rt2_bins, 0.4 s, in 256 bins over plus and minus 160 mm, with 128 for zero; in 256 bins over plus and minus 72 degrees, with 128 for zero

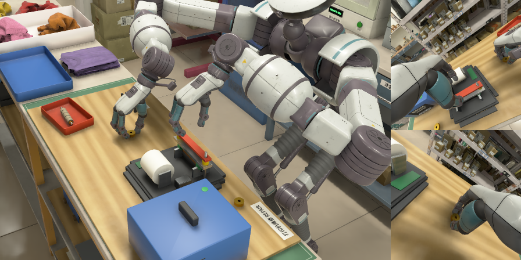R 751 -111 883, -1 -1 -100, 100 -3 -1, 20, tips 21 38 153, 30 79 155, 6 77 155. L 673 133 1027, 0 1 -100, -100 3 0, 50, tips 21 -23 153, 30 -93 154, 5 -94 154. Base. Camera 1303 1100 1815, -46 -68 -57, -84 54 3

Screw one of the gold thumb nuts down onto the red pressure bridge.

0 128 128 128 128 128 128 244 129 124 129 128 129 128 128 128 128 128 128 128 128 128 128 147 128 128 128 128 128 128 128 128 128 128 128 128
